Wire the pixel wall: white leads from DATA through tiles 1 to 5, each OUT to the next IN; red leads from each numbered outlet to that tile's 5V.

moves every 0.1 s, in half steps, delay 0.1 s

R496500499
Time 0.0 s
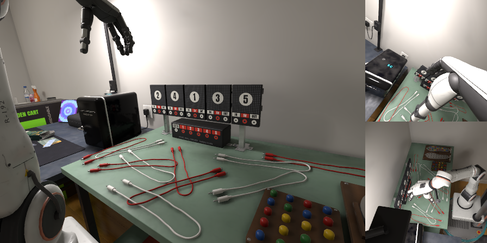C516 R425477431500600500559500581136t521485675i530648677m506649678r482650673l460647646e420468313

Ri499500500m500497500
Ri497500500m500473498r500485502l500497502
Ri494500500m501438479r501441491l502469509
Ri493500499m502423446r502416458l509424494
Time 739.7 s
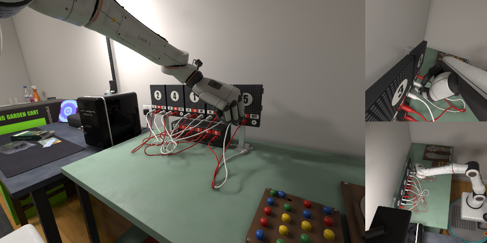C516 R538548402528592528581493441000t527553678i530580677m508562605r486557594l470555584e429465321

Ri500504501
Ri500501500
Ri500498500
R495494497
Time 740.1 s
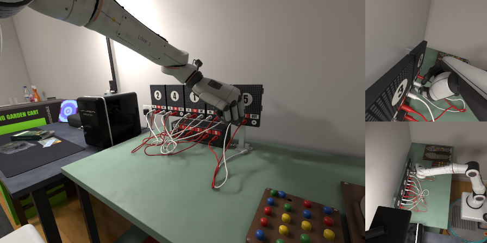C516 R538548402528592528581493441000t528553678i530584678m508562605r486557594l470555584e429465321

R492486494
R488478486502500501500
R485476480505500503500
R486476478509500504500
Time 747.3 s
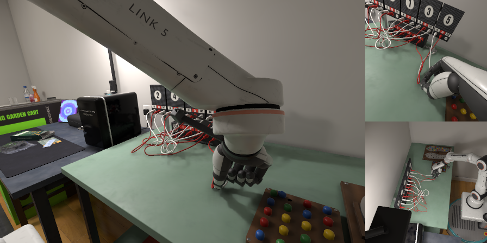C516 R516575345478596515556500583000t532573670i530591679m508562605r486557594l470555584e426459295

R484502471
R479502470
R478504469500500503500
R478504469
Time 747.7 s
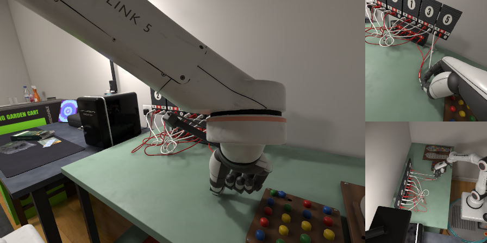C516 R513575340478596516556499583000t532574670i530593679m508562605r486557594l470555584e423459294

R481504474
R486504482
R491504489
hold
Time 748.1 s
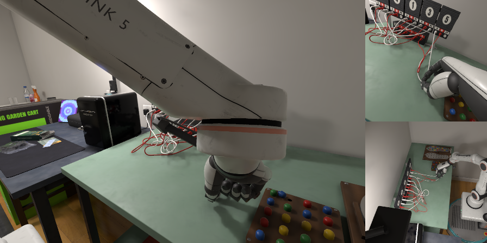C516 R510575334477596517557499582000t532574670i531599680m508562605r486557594l470555584e420458293

hold
hold
hold
hold
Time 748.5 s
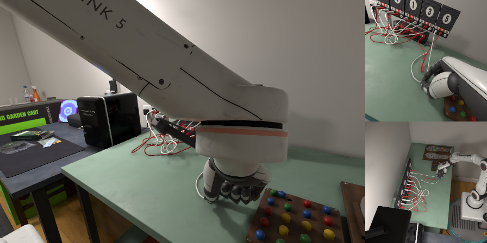C516 R509575334477596516557500582000t532574669i531594679m508562605r486557594l470555584e420458293

hold
hold
R492502497
R487502491
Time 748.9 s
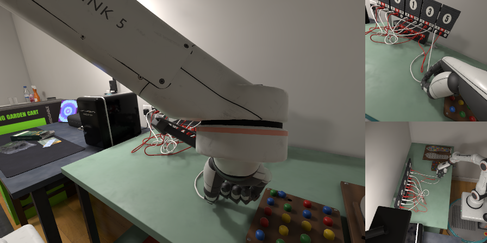C516 R509575333477596516557500583000t532574669i531594679m508562605r486557594l470555584e420458293

R482504484
R478504479499500502500
R476504475
R474506474
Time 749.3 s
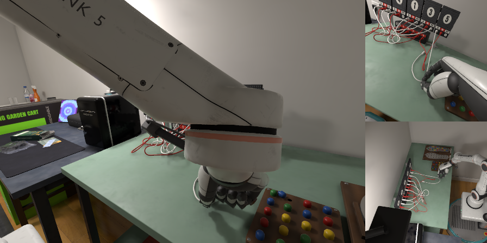C516 R506575330477596517557499582000t532574669i531599680m508562605r486557594l470555584e418458292

R471506475
R470506476496498502500
R469508478
R469508478
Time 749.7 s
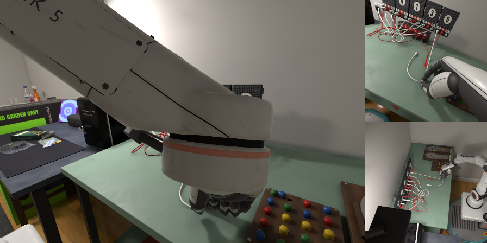C516 R501575326477596517557499582000t532574669i532604681m508562605r486557594l470555584e413457292

R466508478
R468508479
R473508483
R479508485
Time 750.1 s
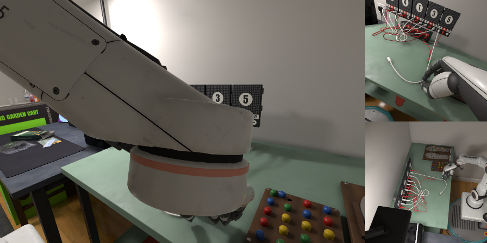C516 R496575322477596517557499582000t532574669i532605681m508562605r486557594l470555584e408457292

hold
R491508496
hold
hold
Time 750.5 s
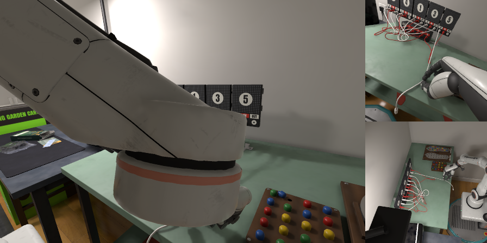C516 R494575320477596517557499582000t532574669i532605681m508562605r486557594l470555584e407457292

hold
hold
hold
hold
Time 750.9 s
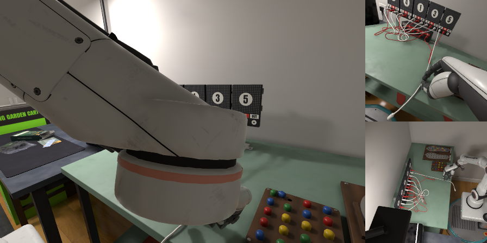C516 R494575320477596517557499582000t532574669i532605681m508562605r486557594l470555584e407457292

hold
hold
hold
hold
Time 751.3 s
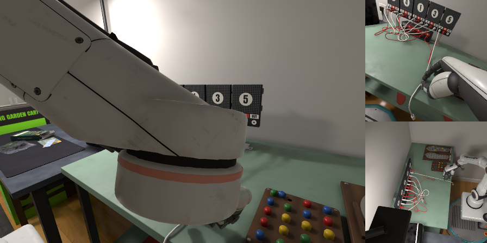C516 R494575320477596517557499582000t532574669i532605681m508562605r486557594l470555584e407457292

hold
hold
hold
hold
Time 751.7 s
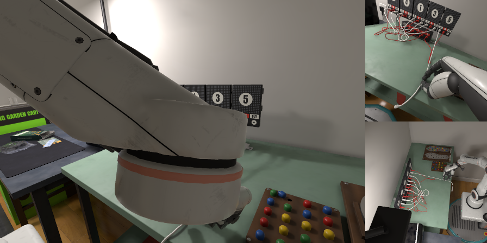C516 R494575320477596517557499582000t532574669i532605681m508562605r486557594l470555584e407457292

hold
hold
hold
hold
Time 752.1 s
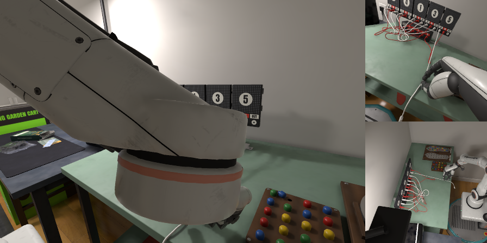C516 R494575320477596517557499582000t532574669i532605681m508562605r486557594l470555584e407457292

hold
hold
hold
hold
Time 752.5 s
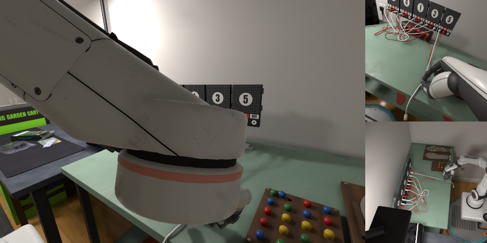C516 R494575320477596517557499582000t532574669i532605681m508562605r486557594l470555584e407457292

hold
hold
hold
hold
